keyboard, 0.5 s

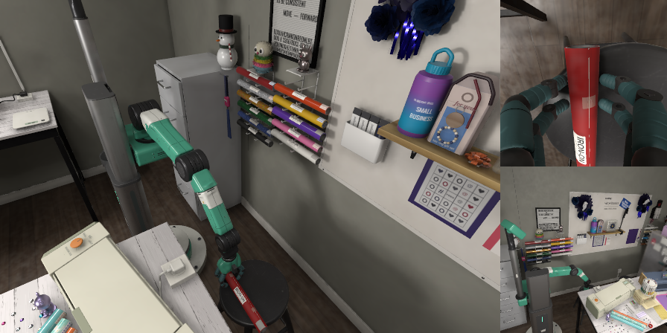R -72 1073 656, 0 100 0, 84 0 54, 40, tips 18 -28 147, 18 28 147, -18 28 147, -18 -28 147. Camera 1546, 1 60 80, 100 -1 0

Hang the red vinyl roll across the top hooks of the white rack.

> x22 thumb 0 20 -7 index 0 -27 -10 middle 0 -27 -10 ring 0 27 -10
